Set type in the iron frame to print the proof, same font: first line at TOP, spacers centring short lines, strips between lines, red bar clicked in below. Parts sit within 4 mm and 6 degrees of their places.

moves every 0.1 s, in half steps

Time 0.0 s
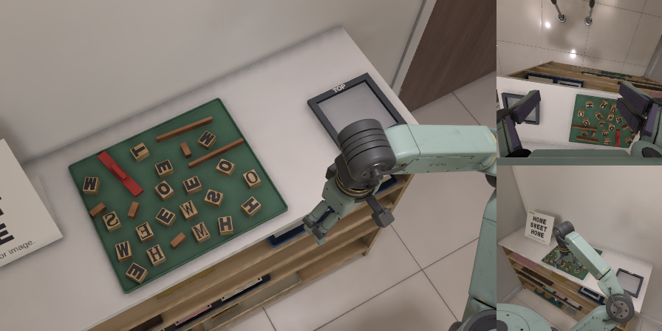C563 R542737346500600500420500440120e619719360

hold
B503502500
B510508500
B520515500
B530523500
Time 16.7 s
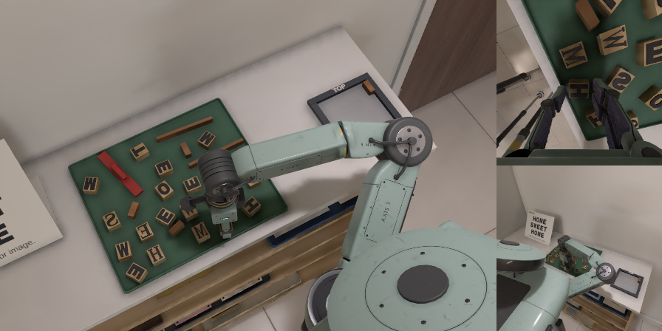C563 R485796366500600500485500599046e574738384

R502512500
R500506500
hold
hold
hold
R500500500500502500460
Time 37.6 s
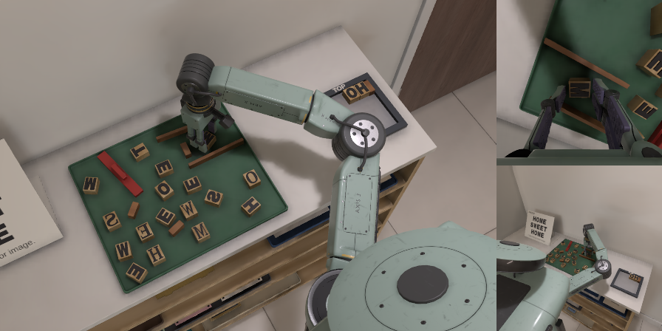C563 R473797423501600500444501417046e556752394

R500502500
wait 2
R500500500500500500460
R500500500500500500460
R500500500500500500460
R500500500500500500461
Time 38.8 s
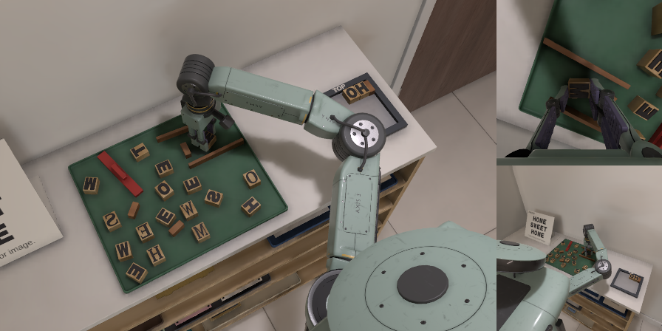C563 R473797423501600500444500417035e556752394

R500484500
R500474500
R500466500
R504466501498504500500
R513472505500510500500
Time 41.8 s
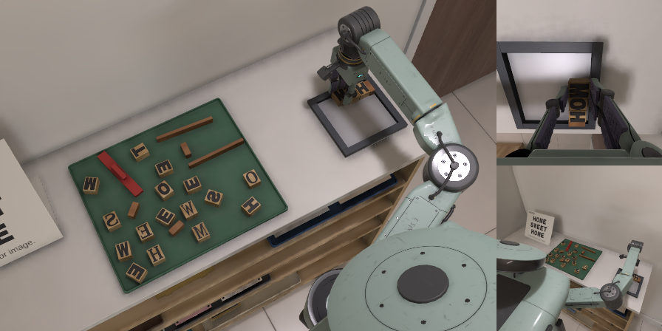C563 R559795452500600500453500588035e598747372

R506512501
R506508501
hold
hold
R500500500
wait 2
R500500500500500500511
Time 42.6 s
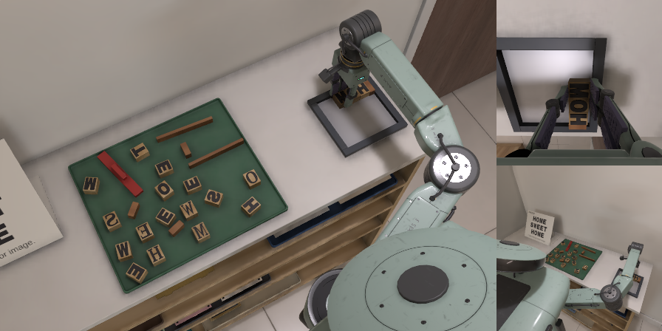C563 R560797452500600500453500588035e599748372

hold
hold
hold
hold
hold
R500492500
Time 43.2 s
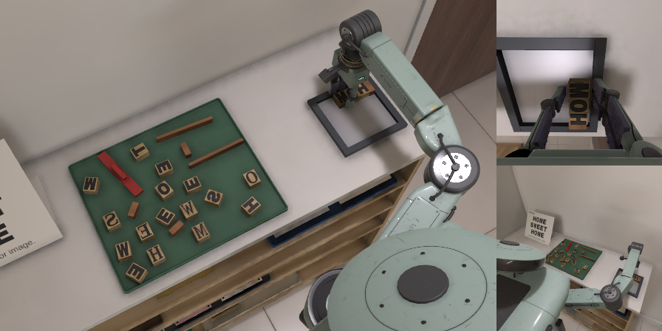C563 R560797452500600500453500588046e599748372

R500476500
R495470497500502500500
R488474490500506500500
R464482477500518500500
R433482457500534500500
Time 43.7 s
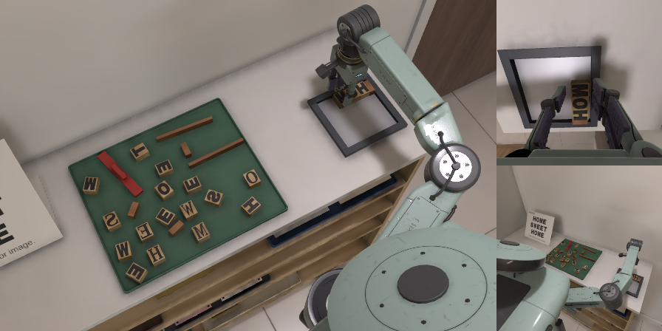C563 R558791451500600500457500590046e598744371

R409484440500544500500
R393486429500552500500
R390490428500556500500
R385494425498556502500e476488513
R390498426498556502500e472502522
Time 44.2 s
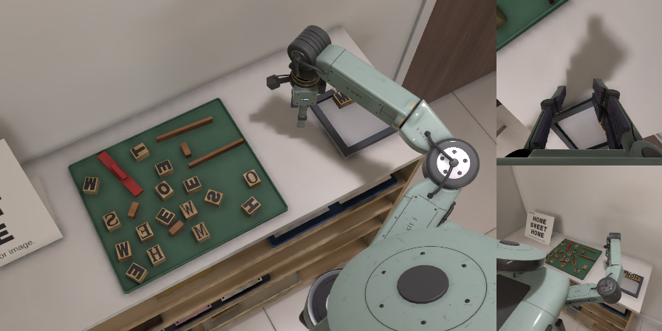C563 R528788432500600501506499600046e594737371

R388500428498556500500e464506530
R386500427498556500500e454504534
R385504425498556502500e447508538
R388506426500558502500e439504538
R388506426500558500500e427506540
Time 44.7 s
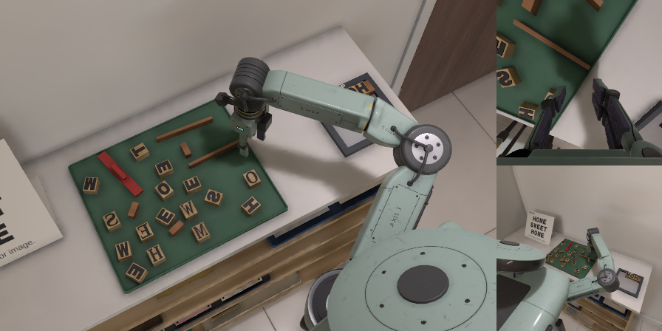C563 R497788412500600501556499583046e581738380

R388506428498556500500e419494534
R390506428498554502500e413504533
R405504439500548502500e420506528
R419506448500542502500e429502520
R445506465498530500500e448506513
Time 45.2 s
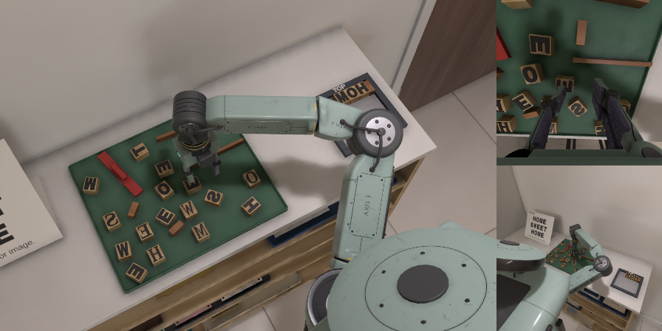C563 R470790394501600501587499549046e559738389

R469504480498516500500e470518513
R488502492500506502500e490518508
hold
R500500500
hold
hold
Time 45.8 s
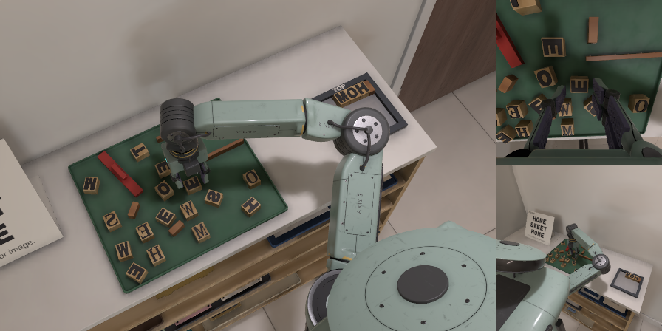C563 R465790392500600500591500542046e555741390

R500512500
R500524500
R500528502
R500524502
R500516500
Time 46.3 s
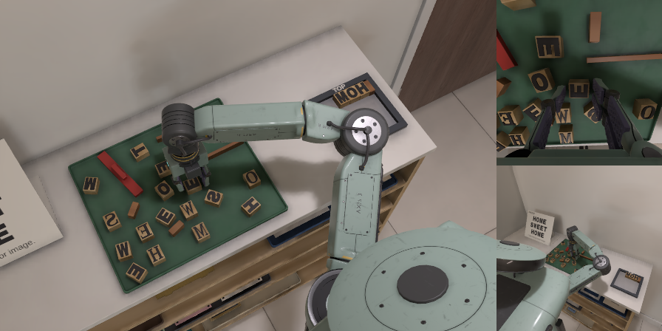C563 R465796392500600500591500542046e555743391

R500512500
hold
hold
hold
R500500500500500500460
R500500500500500500460
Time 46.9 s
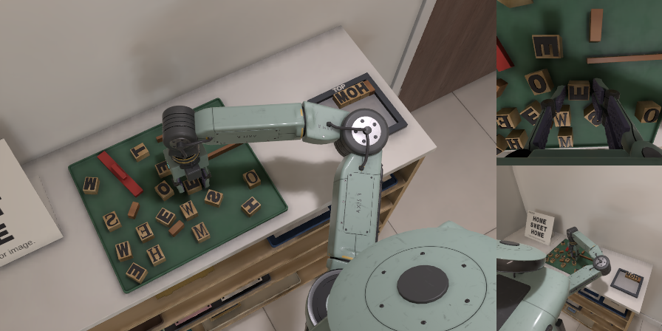C563 R465797392500600500591500542046e556744391

R500500500500500500460
R500500498500500500460
R500500500500500500464
R500500500
hold
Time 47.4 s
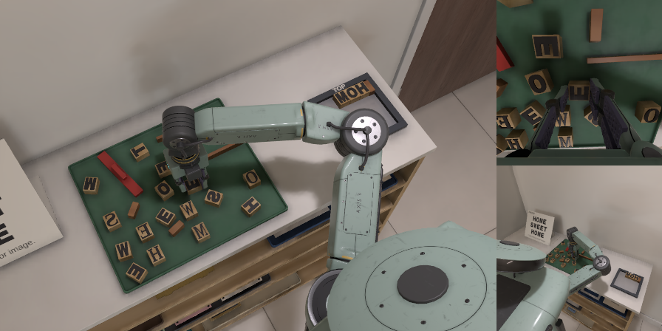C563 R465797392500600500591500542035e555743391

hold
R500494500
R500486500
R500474500
R500466500
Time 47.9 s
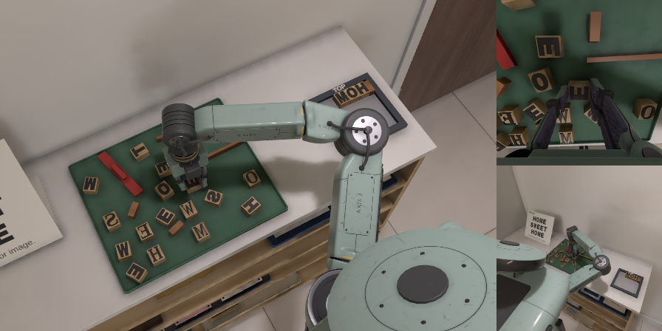C563 R465794392500600500591500542035e555742391

R505466503500498500500
R510474508498494500500
R531480520500484500500
R558484539500468500500
R579486554500456500500
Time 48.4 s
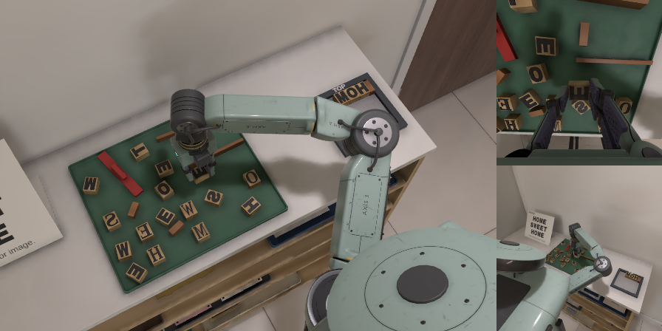C563 R472787396500600500584500554035e561741389

R598490567500448498500
R603492568500446498500e577512477
R603494570500444500500e574506472
R601498568500444500500e567508471
R604502572502442500500e562498466
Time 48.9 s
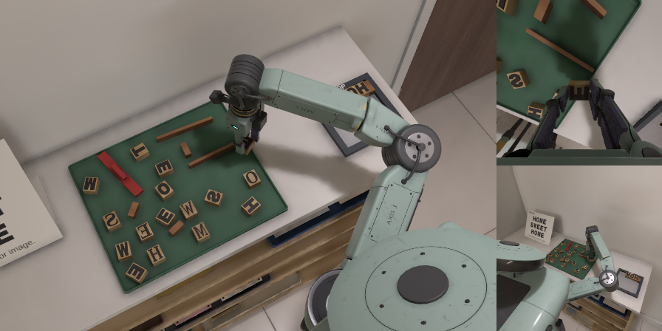C563 R500785415499600500547501588035e582746383

R604502572502442500500e553502470
R603504570502442500500e547496469
R603508568502442498500e539498473
R605506569502442498500e533512481
R601508568500444500500e525504482
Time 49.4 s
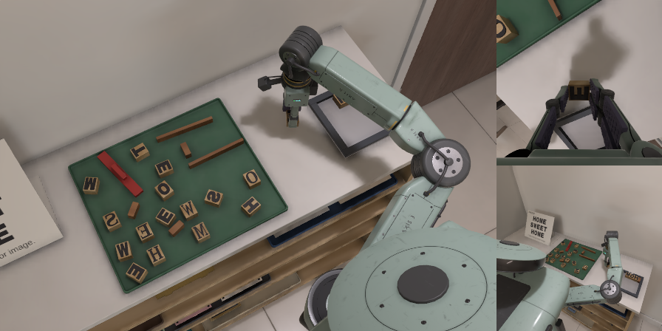C563 R526786432500600500500500600035e595747375

R601508568500444500500e517494484
R589506561502450500500e510500492
R570506548502460500500
R546506533502474498500
R522506518502486498500
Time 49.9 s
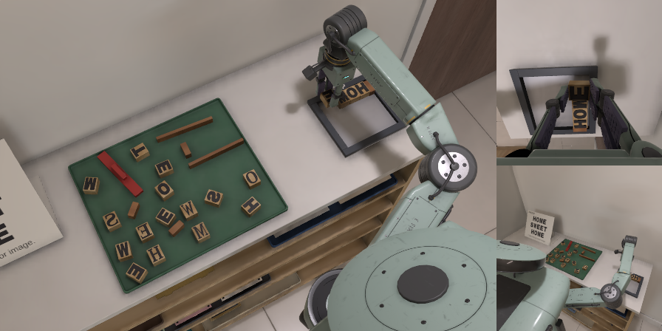C563 R551788448500600499456500590035e597748373

R508504507502494500500
hold
hold
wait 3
R498500500
hold
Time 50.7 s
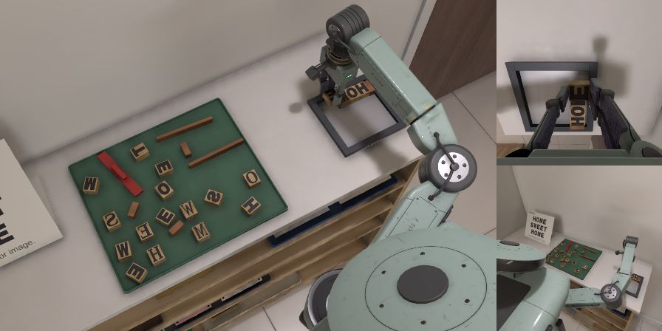C563 R551789449500600500454500589035e598748373

hold
hold
R500514500
R500528500
R500532500
R500526498
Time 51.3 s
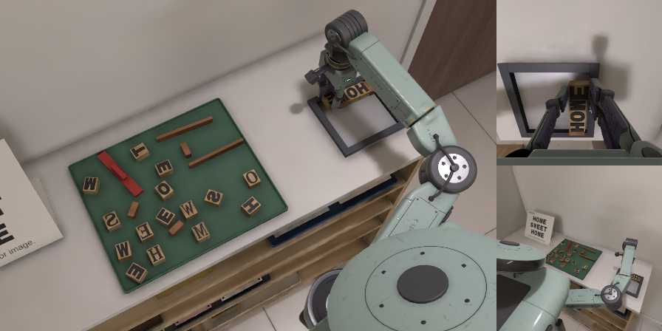C563 R551794449500600500454500589035e598751373

R502518500
R506514501
R506508501
R504504499
hold
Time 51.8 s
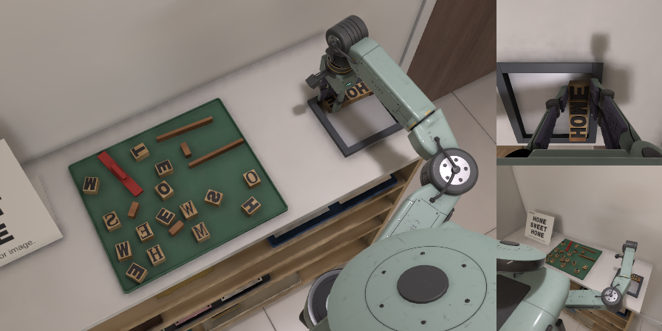C563 R552797448500600500454500589035e600752373

hold
hold
R500500500500498500511
hold
R500500500500500500500
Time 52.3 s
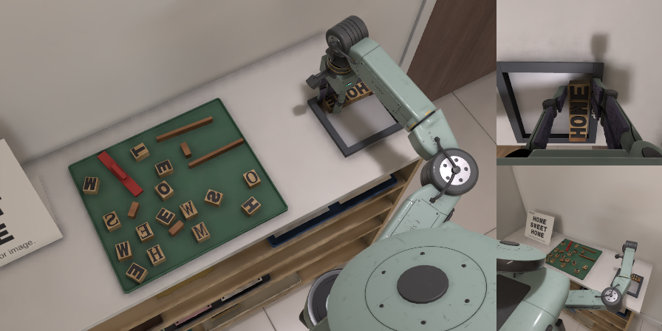C563 R552797448500600500453500588046e600753373

hold
R500492500
R500478500
R494470499
R485474495
